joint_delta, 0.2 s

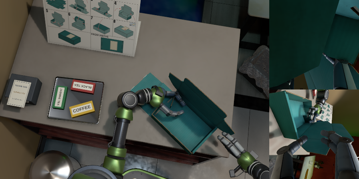R joints 19 -16 141 35 -109 -64, 410 -134 159, 50 83 -26, 6 27 96, 36, tips 0 -27 145, 12 26 147, -12 26 147. L joints 8 -3 102 69 -64 -165, 499 51 75, -5 -97 -22, 99 -3 -12, 21, tips 0 20 145, 12 -18 147, -12 -19 146. Torso joints 570. Base. Camera 134 137 1365, 28 9 -96, 33 -94 0

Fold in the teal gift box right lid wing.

R309504511411504827501t500500500i500500500m500500500 L500502479505496513499t500500500i500500500m500500500 T499 B500500500
